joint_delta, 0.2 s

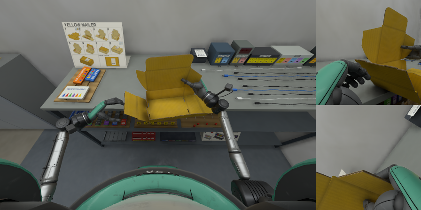R joints 4 12 2 95 104 -39 10, 538 -134 998, 24 96 17, 97 -23 -5, 0, tips 12 45 122, 22 57 122, 0 58 127, -13 78 122, -28 81 108. L joints -13 17 16 104 102 -65 -44, 395 193 905, 12 -83 -55, -81 24 -53, 71, tips 15 -4 124, 21 -90 125, 4 -90 125, -13 -90 121, -27 -90 109. Torso joints 313. Base. Head 0 50. Camera 102 0 1360, 60 0 -80, 0 -100 0

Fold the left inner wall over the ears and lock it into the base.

R500498501499502500498500t505516493i498484492m501493497r500500500l500499500 L500500500500500500500499t500500500i500500500m500500500r500500500l500498500 B500500500 E501500
